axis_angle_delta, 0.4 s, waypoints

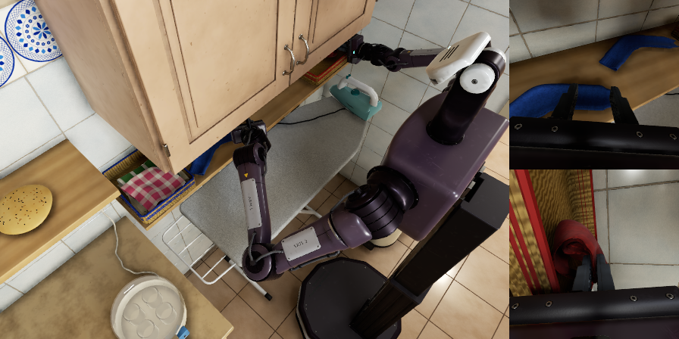R 665 -538 1198, 98 0 -20, 20 0 98, 7. L 618 92 1229, 75 -43 -50, -50 -87 0, 44. Base. Camera -3 674 2140, 41 -42 -81, -73 -68 -2

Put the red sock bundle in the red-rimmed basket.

right position: -0.2 0.0 -0.7; rotation: 0.01 1.00 0.00 9.2; gripper: 0.6
left position: 0.0 0.0 0.0; rotation: -0.17 -0.14 0.97 0.5
base: 0.0 0.0 0.0
